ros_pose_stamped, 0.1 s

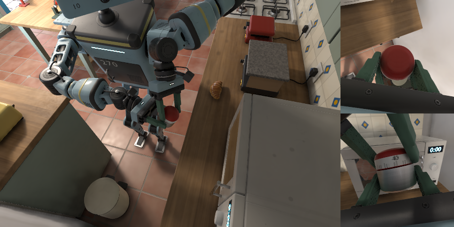R 402 371 285, 18 98 -3, 97 -18 18, 61. L 397 380 318, 46 21 -86, 80 -53 30, 61. Camera 733 506 831, -53 -20 -82, -29 96 -4
right_pose: {position: {x: 0.4022, y: 0.3708, z: 0.2850}, orientation: {x: -0.509, y: -0.506, z: -0.573, w: 0.396}}
right_gripper: {position: 0.0612}
left_pose: {position: {x: 0.3973, y: 0.3803, z: 0.3179}, orientation: {x: 0.834, y: 0.485, z: 0.261, w: 0.026}}
left_gripper: {position: 0.0609}

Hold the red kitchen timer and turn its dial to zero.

right_pose: {position: {x: 0.4016, y: 0.3737, z: 0.2832}, orientation: {x: -0.508, y: -0.510, z: -0.571, w: 0.395}}
right_gripper: {position: 0.0454}
left_pose: {position: {x: 0.3992, y: 0.3772, z: 0.3187}, orientation: {x: 0.751, y: 0.631, z: 0.187, w: -0.042}}
left_gripper: {position: 0.0550}
